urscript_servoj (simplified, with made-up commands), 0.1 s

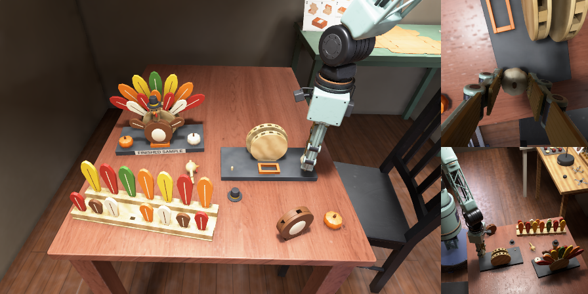R joints 62 33 118 0 29 -43, 338 -582 76, 0 0 -100, -33 -94 0, 44. Torso joints 6. Base. Camera 608 4 616, 0 -76 -65, -100 -1 2
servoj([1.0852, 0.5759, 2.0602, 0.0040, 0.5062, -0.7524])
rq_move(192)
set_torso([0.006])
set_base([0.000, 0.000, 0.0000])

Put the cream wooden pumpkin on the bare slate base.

servoj([1.0840, 0.5863, 2.0631, 0.0050, 0.4938, -0.7523])
rq_move(207)
